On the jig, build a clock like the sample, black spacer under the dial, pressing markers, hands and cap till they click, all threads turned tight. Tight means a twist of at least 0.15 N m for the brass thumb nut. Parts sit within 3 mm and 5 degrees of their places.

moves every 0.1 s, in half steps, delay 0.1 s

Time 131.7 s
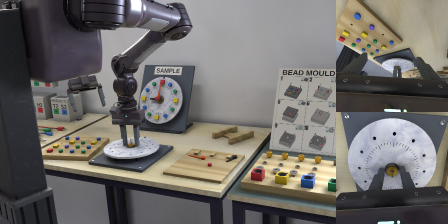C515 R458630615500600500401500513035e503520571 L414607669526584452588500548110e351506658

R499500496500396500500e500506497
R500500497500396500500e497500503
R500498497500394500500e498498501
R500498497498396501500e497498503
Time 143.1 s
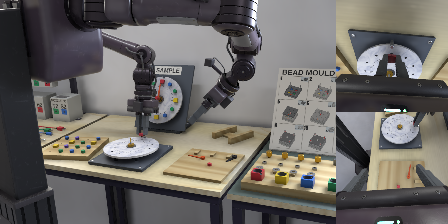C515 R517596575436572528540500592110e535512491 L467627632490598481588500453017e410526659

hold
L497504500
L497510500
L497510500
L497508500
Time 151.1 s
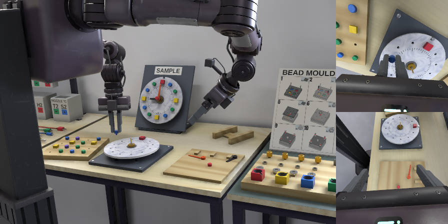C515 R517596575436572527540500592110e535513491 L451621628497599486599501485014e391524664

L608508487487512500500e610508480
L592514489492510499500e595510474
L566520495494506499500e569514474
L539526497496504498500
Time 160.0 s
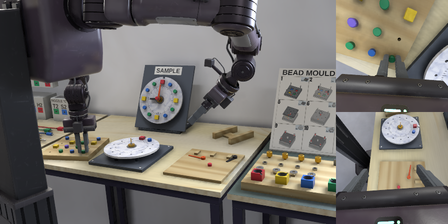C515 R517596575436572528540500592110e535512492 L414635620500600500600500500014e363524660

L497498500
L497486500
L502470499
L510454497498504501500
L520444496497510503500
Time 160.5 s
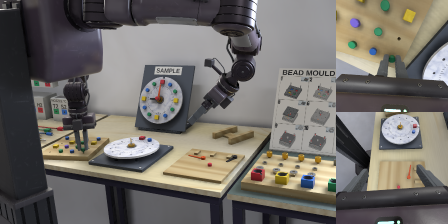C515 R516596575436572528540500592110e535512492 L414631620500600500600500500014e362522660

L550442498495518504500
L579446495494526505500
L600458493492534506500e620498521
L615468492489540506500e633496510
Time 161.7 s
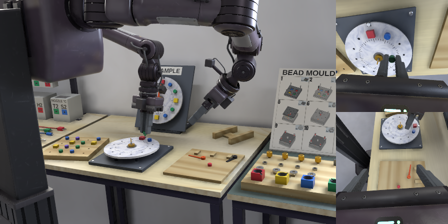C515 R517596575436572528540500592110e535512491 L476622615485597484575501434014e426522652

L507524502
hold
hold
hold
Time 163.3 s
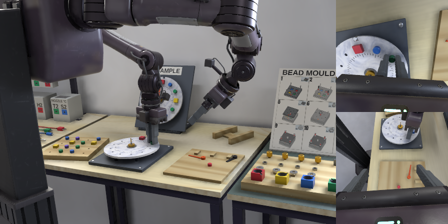C515 R516596575436572528540500592110e535512491 L478630616499600499573500432014e424525653

L498500501
hold
L498502501
L498510501
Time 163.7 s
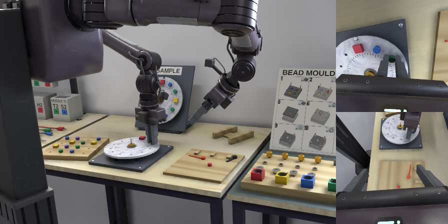C515 R517596575436572528540500592110e535512491 L478630616500600499573500432014e424525653

L498520501502500499500
L498520501
hold
L497510500
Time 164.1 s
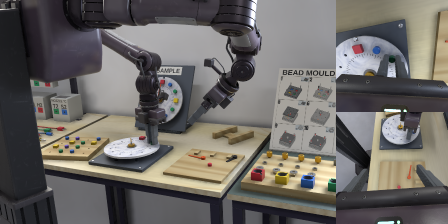C515 R516596575436572528540500592110e535512492 L478630616500600500573500432014e424525652

L497502500500500500512
L497500500
hold
hold
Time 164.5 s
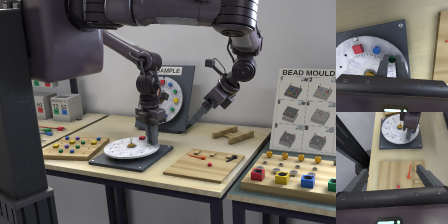C515 R517596575436572528540500592110e535512491 L478630616500600500573500432026e424525652

hold
hold
hold
hold
hold
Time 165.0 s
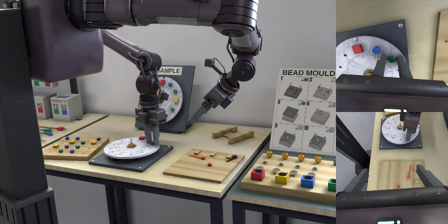C515 R517596575436572528540500592110e535512491 L478630616500600500573500432026e424525652

hold
L496498501
hold
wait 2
L497484500
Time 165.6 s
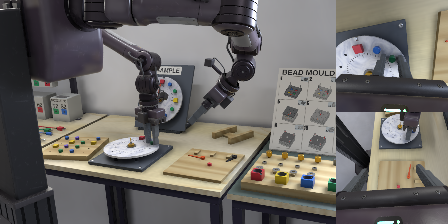C515 R517596575436572528540500592110e535512491 L478630616500600500573500432026e424525653

L496470501500500500504e502478506
L482460507500498500500
L465458514500494500500
L439462527500488500500
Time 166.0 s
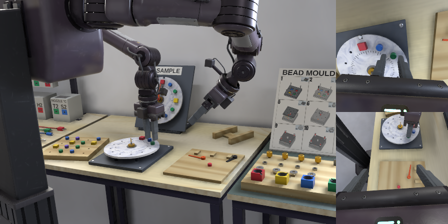C515 R517596575436572528540500592110e535512491 L475623617500600500574500433030e420520656

L418470536500482500500
L402482541498478501500
L395490545500474500500
L393496546500472500500
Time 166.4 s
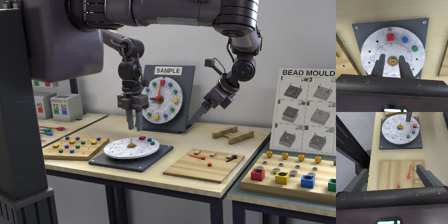C515 R517596575436572528540500592110e535512491 L457618625500600500583500444030e399516664

L395504545500472500500
L395512545500472500500e386486500
L396518544498474501500
L410528538500480500500
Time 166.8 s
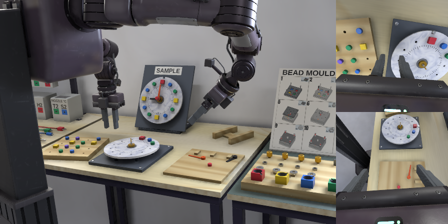C515 R517596575436572528540500592110e535512491 L434619636500600500593500463030e372514665

L424536531500484500500
L450538521500490500500
L473536512501494502500
L490522503
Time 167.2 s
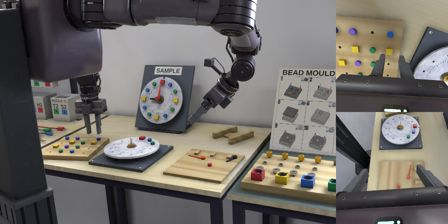C515 R516596575436572528540500592110e535512492 L420627642500600500596500474030e362515662

hold
L499498498
hold
hold
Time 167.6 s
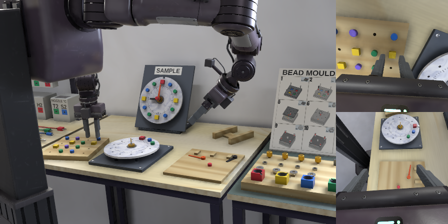C515 R517596575436572528540500592110e535512491 L419629642500600500597500474030e362515662

hold
L500500497
hold
L500498497
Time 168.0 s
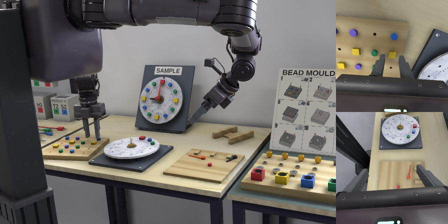C515 R517596575436572528540500592110e535512492 L419629642500600500597500474030e362515662

hold
hold
hold
L499514498
L499530498
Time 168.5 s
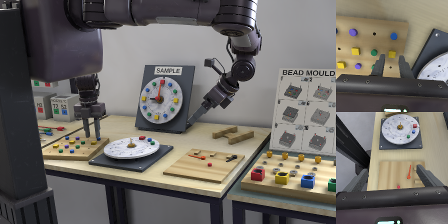C515 R516596575436572528540500592110e535512492 L419629642500600500597500474030e363516662

L497530500
L497520500
L499510498
hold
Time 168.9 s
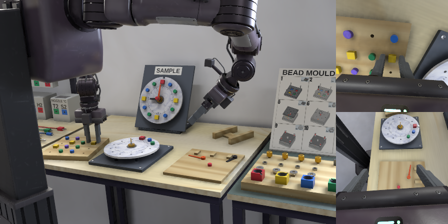C515 R517596575436572528540500592110e535512492 L419635642499600500597500474030e365518662

hold
L499498498499500498470
hold
hold
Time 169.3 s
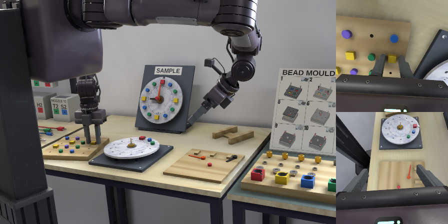C515 R517596575436572528540500592110e535512491 L419635642500600499597500474030e364518662

hold
hold
hold
hold
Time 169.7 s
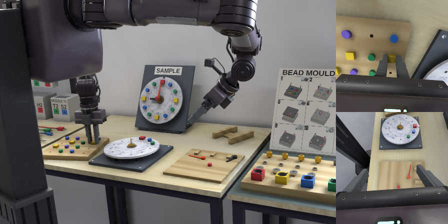C515 R517596575436572528540500592110e535512492 L419635642500600499597500474017e364518662

hold
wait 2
L499486498
L502470499
L508454494500502500500
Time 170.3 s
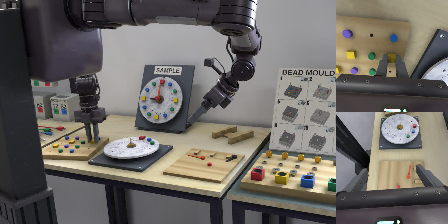C515 R517596575436572528540500592110e535512492 L420632642500600499597500474017e363517662

L517442486498504501500e512480505
L543436470495506504500
L567442456494508505500
L588454443491510505500
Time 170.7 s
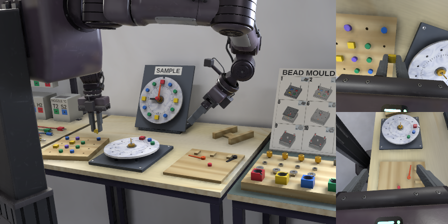C515 R516596575436572528540500592110e535512492 L426621637499600497596500471017e366513663

L600466436488512505500
L605480432487512506500e635508501
Re502494506 L605492429487512506500e636510487
L605504429487512503500e628520473
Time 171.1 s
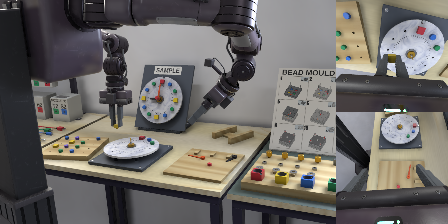C515 R517596575436572528540500592110e535512492 L452614622493599487592502461017e399515664

L601516430488512502500e620524461
L588528441491510502500e603530455
L570538453493508501500e581532454
L544544469494506499500
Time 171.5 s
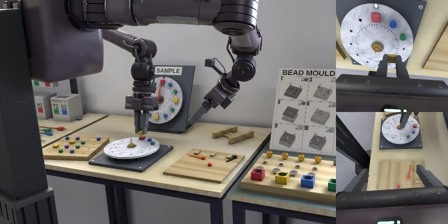C515 R517596575436572528540500592110e535512491 L472621608489598481589501454017e422522655

L521540485
L505524496499500498500
hold
hold
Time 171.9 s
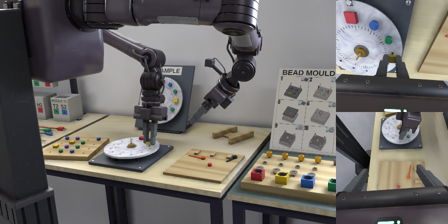C515 R517596575436572528540500592110e535512491 L475626606489597479588500453017e425525652

hold
L499504498
L500510497
L499512498
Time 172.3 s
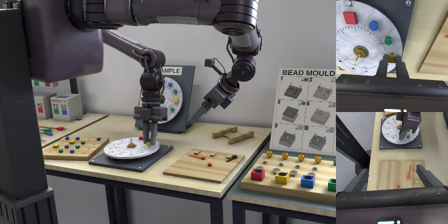C515 R517596575436572528540500592110e535512491 L475627606489597480588500453017e425525652

L498508501
L498504504
L498504507502500499500
L499504506512500493500
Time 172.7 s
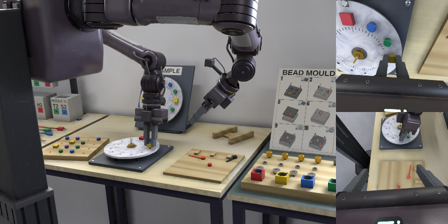C515 R517596575436572528540500592110e535512492 L476629606489597479588500453017e426526651

L498504504524500488500
L497502497525500487500
L499502498523500487500
L499502498514500491500
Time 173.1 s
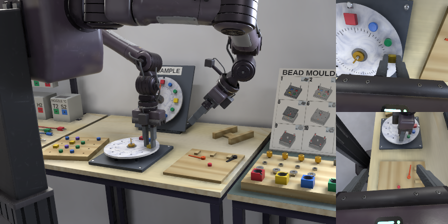C515 R517596575436572528540500592110e535512492 L476630606498600497588500453017e427526650

hold
hold
L497508500
L497518500
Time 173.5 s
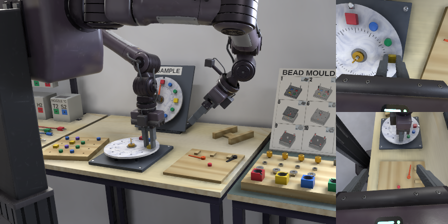C515 R517596575436572528540500592110e535512492 L476630606500600499588500453017e427526650

L497520500
hold
L497512500
L497504500500500500511
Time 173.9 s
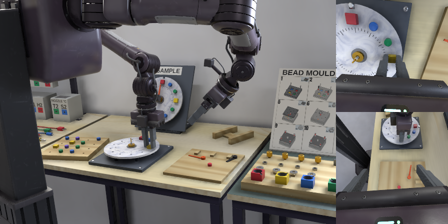C515 R516596575436572528540500592110e535512492 L476630606500600499588500453017e427526650

L497502500
hold
hold
hold
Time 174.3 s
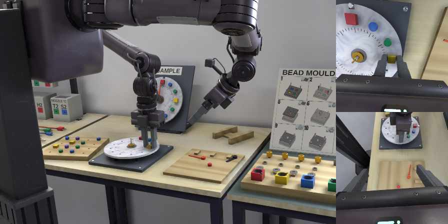C515 R517596575436572528540500592110e535512492 L476630606500600500588500453028e427526650

hold
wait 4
L496498501
hold
hold
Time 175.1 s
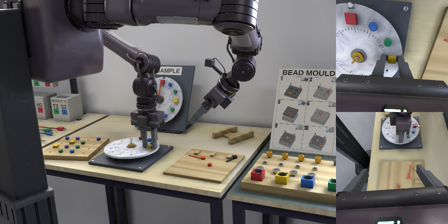C515 R517596575436572528540500592110e535512492 L475630606500600500588500453028e427526650

hold
L497486500
L496470501500498500500
L481460505500496500500
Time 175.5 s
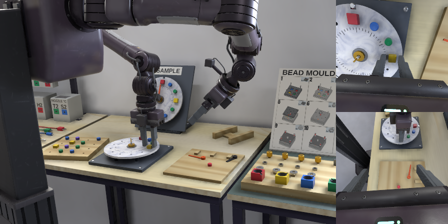C515 R517596575436572528540500592110e535512492 L475627606500600500588500453028e426525651

L463456515500494500500
L439462524500486500500
L419470530500478500500e432476540
L403478536500472500500
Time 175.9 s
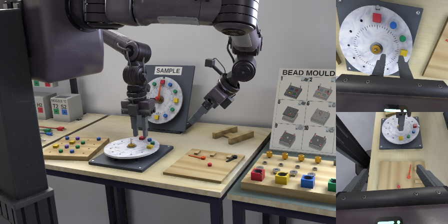C515 R517596575436572528540500592110e535512492 L463619611500600500593500463028e415520659

L395484539500468500500
L392492542500466500500
L391498540500464500500
L392504539498464501500
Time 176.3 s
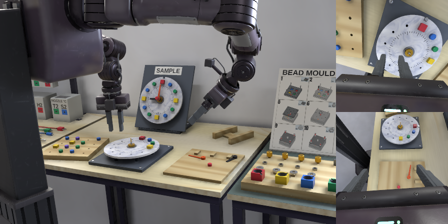C515 R517596575436572528540500592110e535512491 L440617620501600500599499488028e389517665

L394508541500464503500
L394516541501464502500
L397522538500468500500
L407530532500474500500
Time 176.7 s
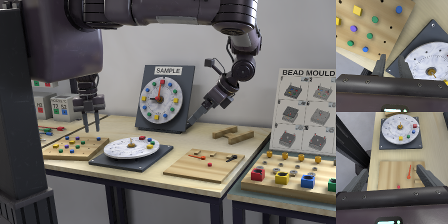C515 R517596575436572528540500592110e535512492 L417620629500600499599500515028e359514661

L425536528500480500500
L451538519500488500500
L475536510503494500500
L488522505
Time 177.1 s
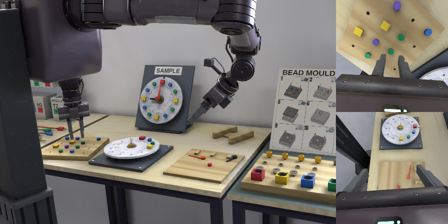C515 R516596575436572528540500592110e535512492 L406627634500600499597500525028e349513656

L497506500500498500500
hold
L497498497
L497500497
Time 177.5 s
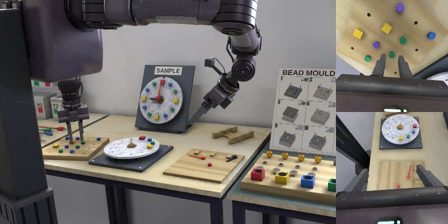C515 R517596575436572528540500592110e535512492 L405629634500600500596500526028e349514656

L499514498e518502509
L499528498
L502528499
L499520498
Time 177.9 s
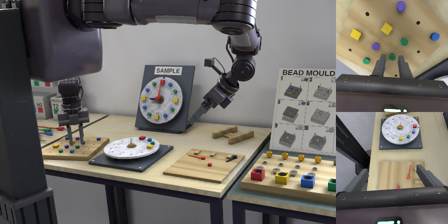C515 R517596575436572528540500592110e535512492 L405634634500600500597500526028e352515658

L499508498
L497502497
hold
L499498498500500500472
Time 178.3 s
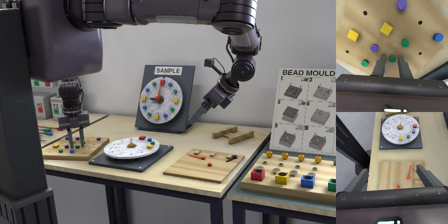C515 R516596575436572528540500592110e535512492 L405635634500600500597500526028e353515658

hold
L500500500
hold
L499500498
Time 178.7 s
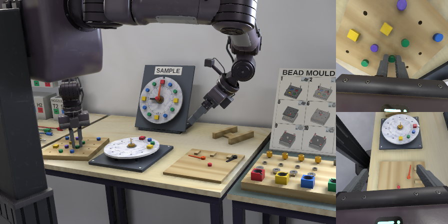C515 R517596575436572528540500592110e535512492 L405635634500600500597500526014e353515658

hold
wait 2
L499486498
L500472497
L508458494500504500500
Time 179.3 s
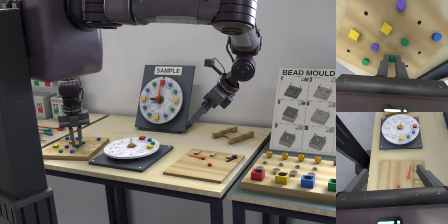C515 R517596575436572527540500592110e535512492 L405632634500600500596500526014e351514657

L518446488498508501500
L541444477497514503500
L562450465494520502500
L583458456491528505500e608506543
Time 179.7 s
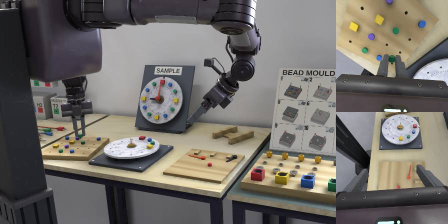C515 R516596575436572528540500592110e535512492 L414621629499600497599501516014e357514660

L593468450490532503500e633508536
L596478447490534503500e634510525
L597486444488536502500e633510510
L597492441487538500500
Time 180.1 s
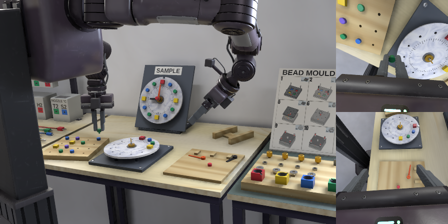C515 R517596575436572527540500592110e535512492 L436616618494599490599505489014e386516666

L597500441487536500500
L597510444489534499500
L595518448489532499500
L583526456490526498500
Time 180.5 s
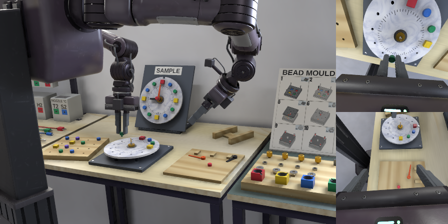C515 R517596575436572528540500592110e535512491 L457618605490598483593503463014e412520660

L566532461492518496500
L541536474495512497500
L520536489499506498500
L506522495
